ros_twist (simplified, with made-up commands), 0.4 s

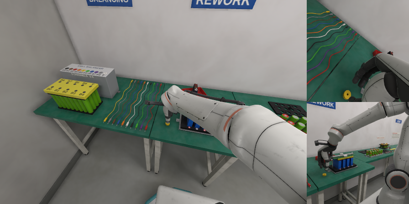R 506 191 73, -1 -1 -100, 100 -1 -1, 37, tips 22 37 176, 33 95 178, 9 95 177, -14 57 93, -30 55 84. Base. Camera 22 176 626, 72 16 -67, 22 -98 0

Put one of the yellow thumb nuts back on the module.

twist: {linear: {x: -0.002, y: 0.004, z: -0.053}, angular: {x: 0.00, y: 0.00, z: 0.00}}
gripper: {position: 0.039}
thumb: {thumb_x: -0.002, thumb_y: -0.007, thumb_z: 0.003}
index: {index_x: 0.000, index_y: 0.005, index_z: 0.002}
middle: {middle_x: 0.000, middle_y: 0.003, middle_z: 0.002}
ring: {ring_x: 0.000, ring_y: 0.001, ring_z: 0.003}
little: {little_x: 0.000, little_y: 0.000, little_z: 0.000}
cmd_vel: {linear: {x: 0.000, y: 0.000}, angular: {z: 0.000}}
